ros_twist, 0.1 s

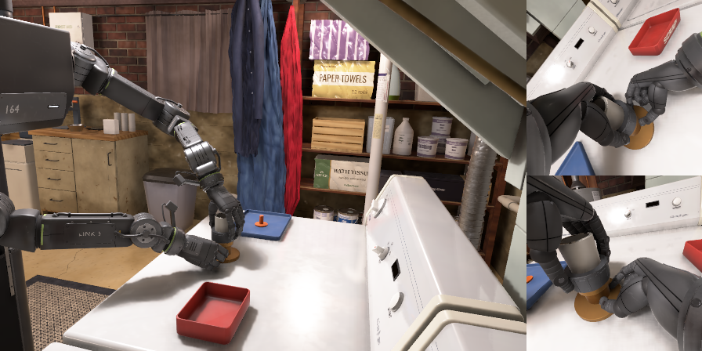R 524 79 14, 23 75 -63, 96 -27 3, 11, tips 18 22 103, 16 54 103, 5 37 62, -8 34 54, -18 33 49. L 527 103 66, -1 1 -100, -88 47 2, 53, tips 10 -7 105, 18 -73 105, 3 -73 105, -11 -68 103, -23 -67 91. Base. Camera 766 -728 424, -16 96 -23, 98 17 3

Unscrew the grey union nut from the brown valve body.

right_twist: {linear: {x: -0.001, y: -0.002, z: 0.012}, angular: {x: 0.00, y: 0.00, z: 0.00}}
right_gripper: {position: 0.020}
right_thumb: {thumb_x: 0.000, thumb_y: 0.000, thumb_z: 0.000}
right_index: {index_x: 0.000, index_y: 0.000, index_z: 0.000}
right_middle: {middle_x: 0.000, middle_y: 0.000, middle_z: 0.000}
right_ring: {ring_x: 0.000, ring_y: 0.000, ring_z: 0.000}
right_little: {little_x: 0.000, little_y: 0.000, little_z: 0.000}
left_twist: {linear: {x: 0.004, y: 0.003, z: 0.005}, angular: {x: -0.06, y: -0.02, z: 1.26}}
left_gripper: {position: 0.039}
left_thumb: {thumb_x: -0.025, thumb_y: 0.036, thumb_z: 0.000}
left_index: {index_x: 0.009, index_y: -0.031, index_z: 0.001}
left_middle: {middle_x: -0.006, middle_y: -0.021, middle_z: 0.002}
left_ring: {ring_x: 0.000, ring_y: 0.000, ring_z: 0.000}
left_little: {little_x: 0.000, little_y: 0.000, little_z: 0.000}
cmd_vel: {linear: {x: 0.000, y: 0.000}, angular: {z: 0.00}}
